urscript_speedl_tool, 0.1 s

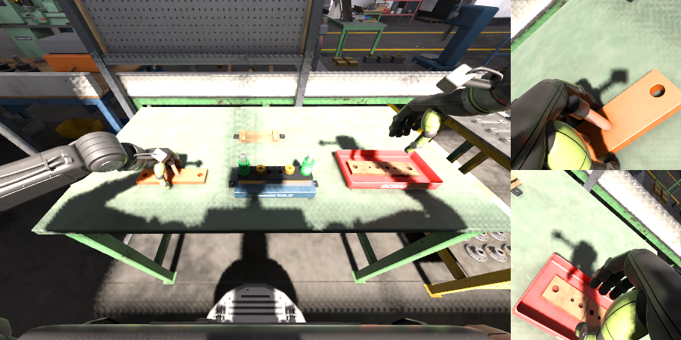R 358 257 331, 1 100 0, 1 0 100, 44, tips 15 17 125, 22 77 125, 4 76 125, -13 77 122, -27 79 109. L -269 422 358, 6 100 0, -8 0 -100, 66, tips 15 -7 124, 21 -87 125, 4 -87 126, -12 -88 121, -28 -90 109. Base. Head 0 48. Camera 438, 0 74 67, 100 0 0

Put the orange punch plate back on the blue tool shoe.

speedl(in_tool([0.000, 0.000, 0.000, 0.00, 0.00, 0.00]), a=5) # right
rq_move(137) # right
set_thumb([0.000, 0.000, 0.000]) # right
set_index([0.000, 0.000, 0.000]) # right
set_middle([0.000, 0.000, 0.000]) # right
set_ring([0.000, 0.000, 0.000]) # right
set_little([0.000, 0.000, 0.000]) # right
speedl(in_tool([-0.005, 0.004, 0.001, 0.00, 0.00, 0.00]), a=5) # left
rq_move(109) # left
set_thumb([0.000, -0.031, 0.000]) # left
set_index([0.000, 0.031, 0.000]) # left
set_middle([0.000, 0.029, 0.000]) # left
set_ring([0.000, 0.024, 0.000]) # left
set_little([0.000, 0.020, -0.001]) # left
set_base([0.000, 0.000, 0.00])
set_head([0.00, 0.00])
